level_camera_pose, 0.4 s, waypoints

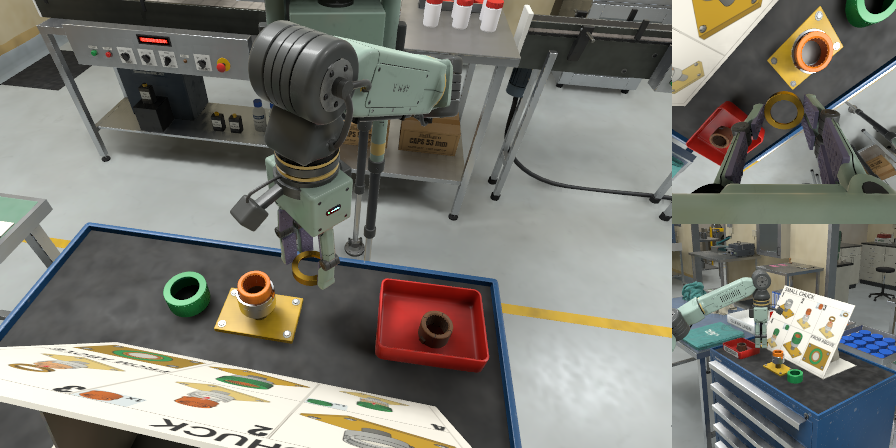R -24 397 324, 0 100 0, -63 0 78, 48. Base. Camera 504, 1 71 70, 100 -2 0
R494599331500600500437500578048 B500500500

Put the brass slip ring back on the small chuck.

R476601328500600500437500578042
